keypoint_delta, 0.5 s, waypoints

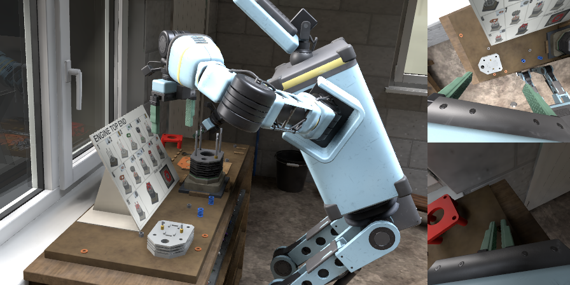R -38 617 2102, -64 70 31, 44 0 90, 11. L -85 324 1184, 1 100 0, 66 -1 75, 110. Base. Camera 665, 2 29 96, 100 -7 0

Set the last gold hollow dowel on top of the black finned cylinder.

R505468483499500492486500474 L500500500 B500500500
